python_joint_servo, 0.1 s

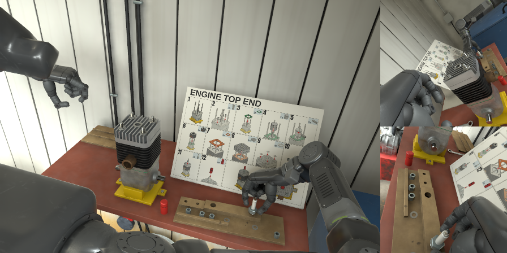R joints 72 66 -63 79 117 -79 -53, 482 -359 49, -23 11 -97, 43 90 0, 16, tips 15 25 124, 15 69 125, 6 43 74, -10 40 66, -22 39 60. L joints 110 66 -84 108 131 -53 -36, 469 162 262, 11 -36 -93, -29 88 -38, 17, tips 17 -24 106, 17 -69 108, 6 -43 74, -10 -41 66, -22 -39 60. Torso joints 186. Base. Camera -108 -326 633, 82 23 -52, 30 -95 5
right.servo_j([1.256, 1.155, -1.094, 1.382, 2.046, -1.380, -0.920])
right.gripper.move(0.016)
right.move_thumb(0.015, 0.025, 0.124)
right.move_index(0.015, 0.069, 0.125)
right.move_middle(0.006, 0.043, 0.074)
right.move_ring(-0.010, 0.040, 0.066)
right.move_little(-0.022, 0.039, 0.060)
left.servo_j([1.919, 1.157, -1.459, 1.887, 2.280, -0.920, -0.622])
left.gripper.move(0.017)
left.move_thumb(0.017, -0.024, 0.106)
left.move_index(0.017, -0.069, 0.108)
left.move_middle(0.006, -0.043, 0.074)
left.move_ring(-0.010, -0.041, 0.066)
left.move_little(-0.022, -0.039, 0.060)
torso.move(0.186)
base.move(0.000, 0.000, 0.000)

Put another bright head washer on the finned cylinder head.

right.servo_j([1.238, 1.152, -1.095, 1.376, 2.045, -1.364, -0.934])
right.move_ring(-0.010, 0.041, 0.066)
right.move_little(-0.021, 0.039, 0.059)
left.gripper.move(0.018)
left.move_little(-0.021, -0.039, 0.060)
